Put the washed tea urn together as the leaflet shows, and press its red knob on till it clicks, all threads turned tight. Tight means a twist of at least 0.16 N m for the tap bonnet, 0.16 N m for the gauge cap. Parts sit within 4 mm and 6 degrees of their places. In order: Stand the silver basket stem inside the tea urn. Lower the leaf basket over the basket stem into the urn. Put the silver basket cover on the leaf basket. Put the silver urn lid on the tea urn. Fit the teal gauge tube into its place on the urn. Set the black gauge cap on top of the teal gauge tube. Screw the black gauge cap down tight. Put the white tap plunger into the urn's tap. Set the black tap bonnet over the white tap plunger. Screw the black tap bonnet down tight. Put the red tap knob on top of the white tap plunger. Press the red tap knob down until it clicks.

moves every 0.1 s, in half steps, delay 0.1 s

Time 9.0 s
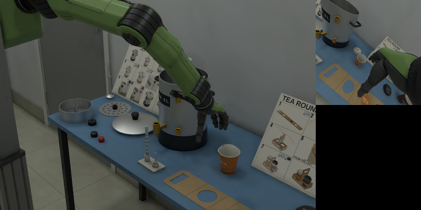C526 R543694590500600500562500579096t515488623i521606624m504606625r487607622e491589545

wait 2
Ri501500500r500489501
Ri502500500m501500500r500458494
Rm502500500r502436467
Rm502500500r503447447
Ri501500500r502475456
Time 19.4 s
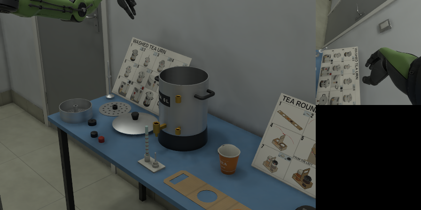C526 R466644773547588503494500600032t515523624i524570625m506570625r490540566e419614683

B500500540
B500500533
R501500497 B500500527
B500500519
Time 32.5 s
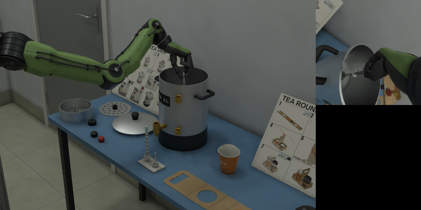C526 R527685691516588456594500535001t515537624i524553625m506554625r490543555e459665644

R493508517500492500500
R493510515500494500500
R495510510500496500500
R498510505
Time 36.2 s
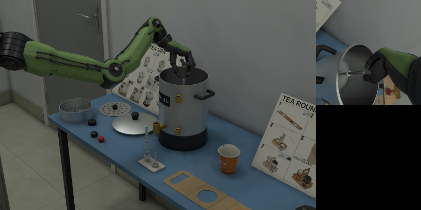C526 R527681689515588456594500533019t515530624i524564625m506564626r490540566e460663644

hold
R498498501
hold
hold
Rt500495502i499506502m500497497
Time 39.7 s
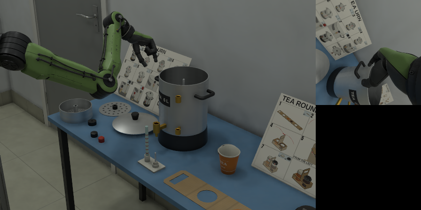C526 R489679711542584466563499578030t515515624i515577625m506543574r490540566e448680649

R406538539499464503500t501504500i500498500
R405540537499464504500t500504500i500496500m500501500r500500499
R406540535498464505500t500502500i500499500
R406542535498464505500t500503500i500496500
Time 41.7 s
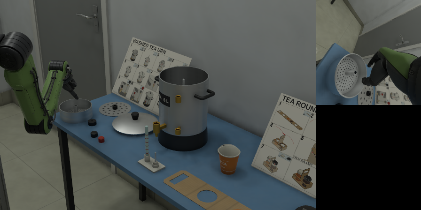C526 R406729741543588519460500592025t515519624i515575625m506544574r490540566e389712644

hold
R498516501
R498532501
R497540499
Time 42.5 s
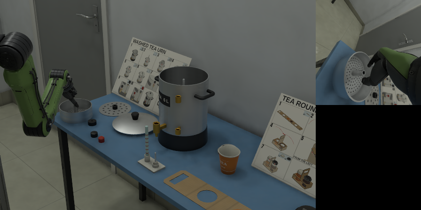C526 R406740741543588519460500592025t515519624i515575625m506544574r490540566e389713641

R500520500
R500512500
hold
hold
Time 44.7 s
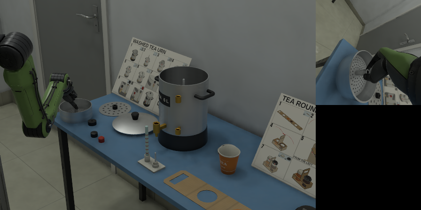C526 R406743741543588519460500592005t515532624i516559625m506544571r490540562e389713640

Rm500500497
Rm500500497r500500497
hold
Rm500500497r500501497
hold
R498490501
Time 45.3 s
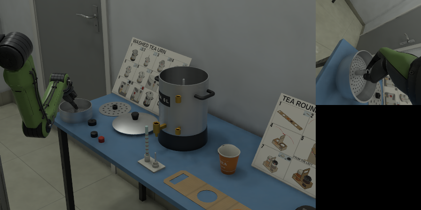C526 R406743741543588519460500592005t515532624i516559625m506545566r490541558e389713640

R500472500m500500497r500501499
R504452501
R510440499500502500500
R523428498500508500500r500501499
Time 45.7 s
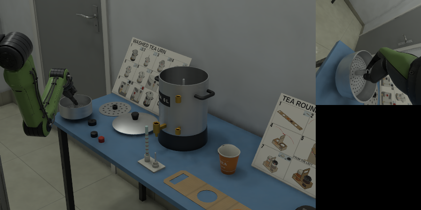C526 R407734741543588519460500592005t515532624i516559625m506545563r490542557e390713642

R540416494498514501500
R557412493498520501500
R569416491500524500500
R577422490500528500500
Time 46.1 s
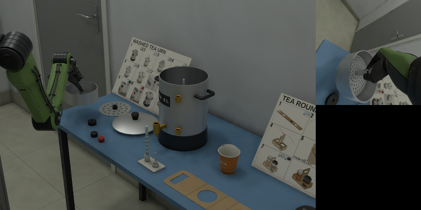C526 R420714739545588511476500597005t515532624i516559625m506545563r490543556e400709649

R583426488500530500500
R585430488499532498500
R586434487499534498500
R588434486500534500500
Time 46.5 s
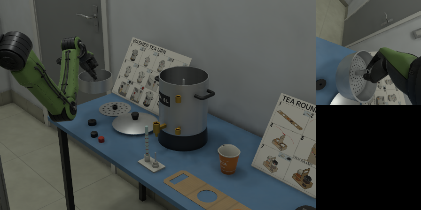C526 R436701736547588501497500600005t515532624i516559625m506545563r490543556e415702655

R590434484499536498500
R589436482499534498500
R591438481499534498500
R592440479500534500500
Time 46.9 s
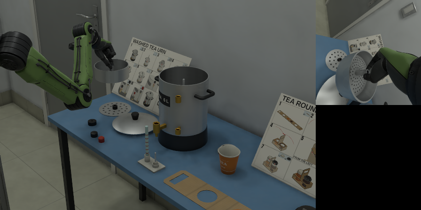C526 R456687732546588489523500597005t515532624i516559625m506545563r490543556e429691660

R591440475500534500500
R592442472499532498500
R591444470499530498500
R592446466499530498500
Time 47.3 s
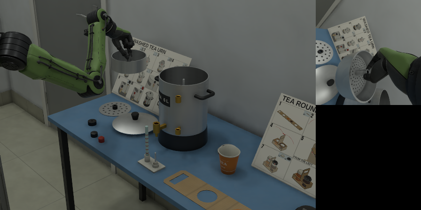C526 R476674727541588478547500588005t515532624i516559625m506545563r490543556e440679662

R590450460501530497500
R590454454501528497500
R588460448499528498500
R589468444500530500500
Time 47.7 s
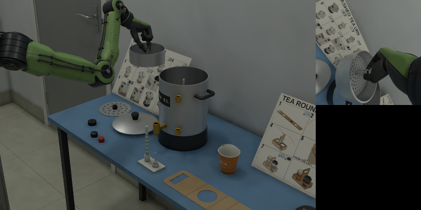C526 R498664715535588468567500574005t515532624i516559625m506545563r490543556e450668659

R587476438500532500500
R585482433500532500500
R583488429499530498500
R579500430499530498500
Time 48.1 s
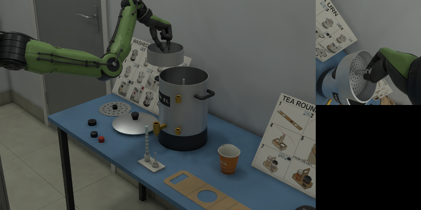C526 R514660702527588462581500558005t515532624i516559625m506545563r490543556e457660652

R574510432500530500500
R559518444499526498500
R537524462499518498500
R519522481499510498500
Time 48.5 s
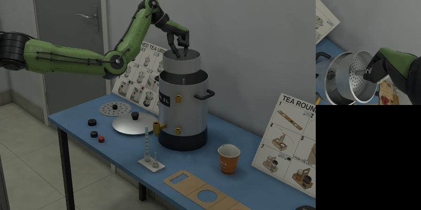C526 R527664690519588457591500542005t515532624i516559625m506545563r490543556e461657646

hold
hold
R497498499500500500500
hold
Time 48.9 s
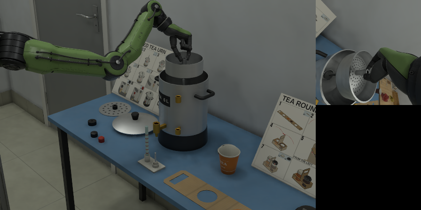C526 R528666689519588457592500540005t515532624i516559625m506545563r490543556e461657646

R497504499500502500500
R498516501
R498524501499504498500
R497526499499504498500
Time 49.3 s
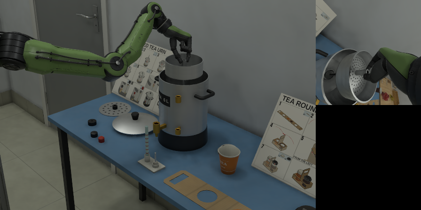C526 R528669689518588456592500538005t515532624i516559625m506545563r490543556e461658645

R497524499499504498500
R499520498
R499516498500502500500
R498514501500502500500
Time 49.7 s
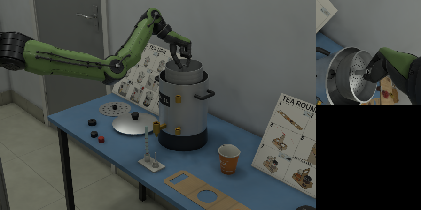C526 R528674689518588456593499536005t515532624i516559625m506545563r490543556e461661644

R498518501500502500500
R498526501500502500500
R500534500500504500500
R500540500
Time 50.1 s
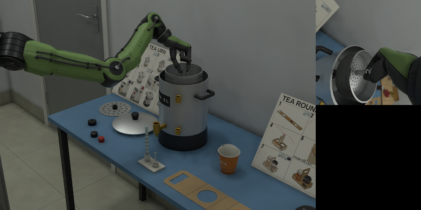C526 R528680689517588455594499534005t515532624i516559625m506545563r490543556e460663643

R498546501500502500500
R498548501500502500500
R500542500500502500500
R500532500
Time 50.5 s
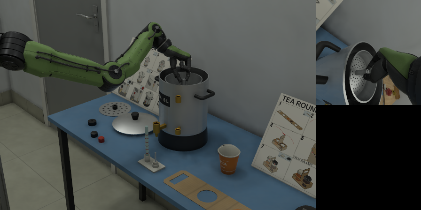C526 R528690689516588455595499532005t515532624i516559625m506545563r490543556e459667642

R498524501
R498518501
R500510500
hold
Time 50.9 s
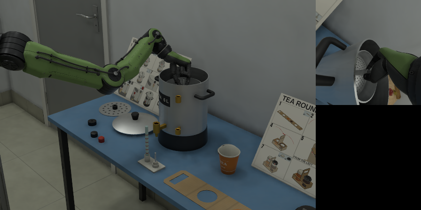C526 R528694689516588455595499532005t515532624i516559625m506545563r490543556e458668642

hold
Rt502515495i502489496m500501499
hold
R498500501t501507498i501494498
Rt500499500i500499500m500499501
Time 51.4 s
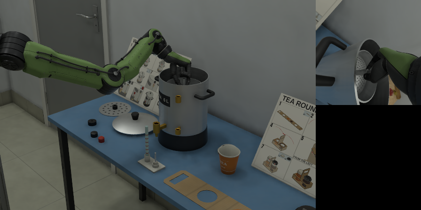C526 R528694689516588455595499532005t515533624i516560625m506545562r490543556e458668642

Rt500498500i500501500m500499501
Rt500497500i500502500
Rt500496500i500503500
Rt500495500i499505500m500500502r500499502
R500500500i499505500m500499505r500499505
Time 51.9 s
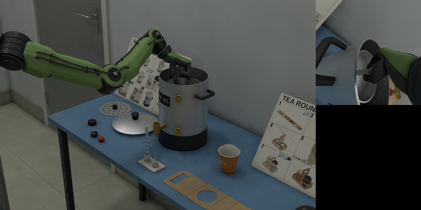C526 R528694689516588455595499532012t515527624i516564625m506544564r490543556e458668642

Rm500499504r500499506
Ri500502500m500499507r500499506
Rr500499505
Rm500500505r500499504
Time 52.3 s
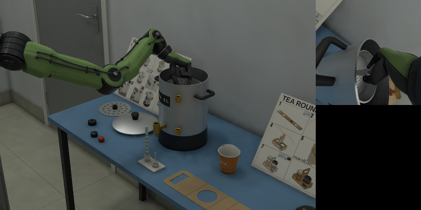C526 R528694689516588455595499532015t515525624i515568625m506543570r490541563e458668642

hold
Rm500500502
Rm500501502
hold
R500488500t500492500i500508500
R500468500
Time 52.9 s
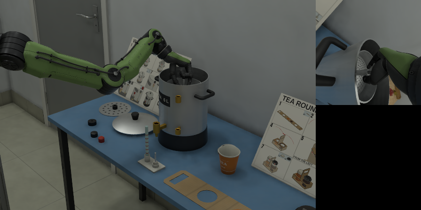C526 R528694689516588455595499533017t515524624i515569625m507544574r490540566e458668642

R498450501
R498440501500498500500
R498436501500496500500
R500436500500494500500
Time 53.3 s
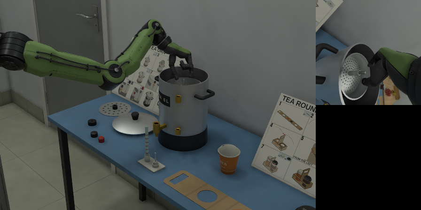C526 R527681689517588455594499534028t515517624i515576625m507544575r490540566e460663643

R499436498500494500500
R497438499500492500500
R490448508498488501500
R479464520498486501500
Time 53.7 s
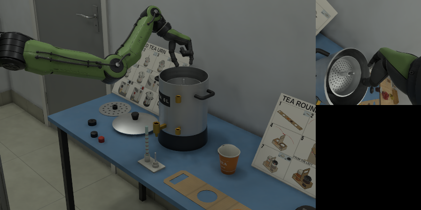C526 R527668690520588456591500540028t515517624i515576625m507544575r490540566e461659645

R463488538498482501500
R445516555496476501500
R432534566494472502500
R427542570496470501500
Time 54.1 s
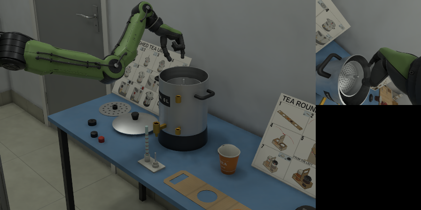C526 R516670701527587458583501556028t515517624i515576625m507544575r490540566e457664650

R427546570497470503500
R428550567497468503500
R428552567499468503500
R428554567501468502500
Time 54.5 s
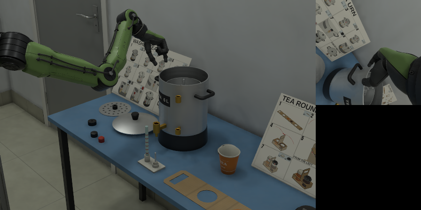C526 R499682717536587465565504576028t515517624i515576625m507544575r490540566e449673654

R427556565501470504500
R429556563501468504500
R428558561501468502500
R427558559501468504500
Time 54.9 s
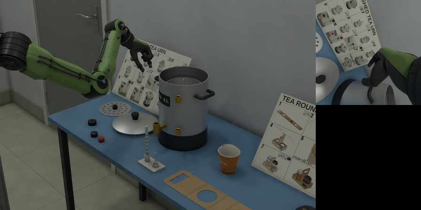C526 R485693729541587473547505588028t515517624i515576625m507544575r490540566e440682658

R427560559501468504500
R427562559503468501500
R429564557504468501500
R428566555504470501500
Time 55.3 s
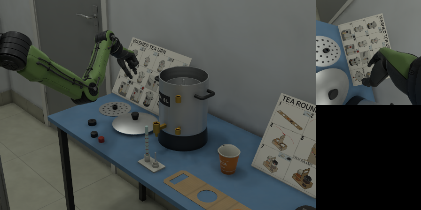C526 R468709744545588487522504598028t515517624i515576625m507544575r490540566e429690660

R430568554503472501500
R431570551503472501500
R438576547504474501500
R446582540504476499500
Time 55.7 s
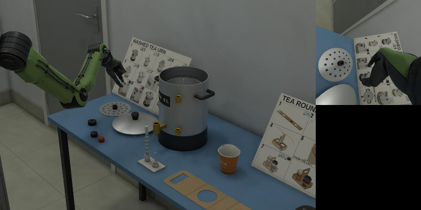C526 R454725755547588498502502600028t515517624i515576625m507544575r490540566e419695662

R459576529504482499500
R474560517502488499500
R486538509502494499500
R492516503
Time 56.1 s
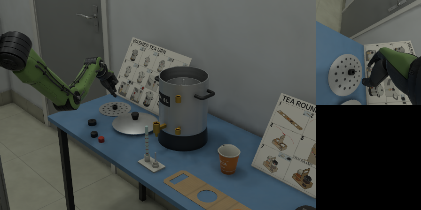C526 R450736758547588502494501600028t515517624i515576625m507544575r490540566e414697663

hold
hold
hold
R501518502500500500500
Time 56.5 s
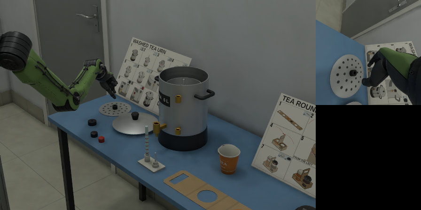C526 R449736758547588503494500600028t515517624i515576625m507544575r490540566e413698662

R500538500
R500544500500498500500
R498544501
R498538501500498500500
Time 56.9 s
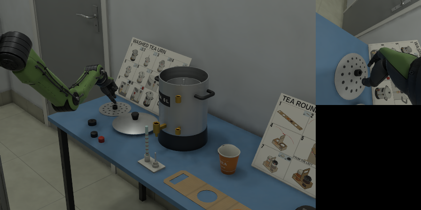C526 R449745758546588503492500600028t515517624i515576625m507544575r490540566e412698663

R500530500
R500524500
R499522498500498500500
R499512498
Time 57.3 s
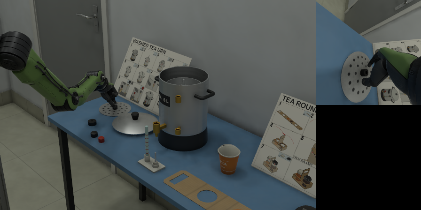C526 R449752758547588504491501600028t515517624i515576625m507544575r490540566e412698663

R500504500
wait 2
Rt501504500i500496500
Rt501505500i500495500
Rt500505500
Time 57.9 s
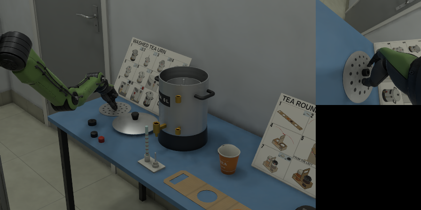C526 R449752758547588504491500600025t515519624i515574625m507544575r490540566e412698663

Rt500504500i500496500
Rt500503500i500496500
Rt500503500i500496500
Rt500503500i500496500
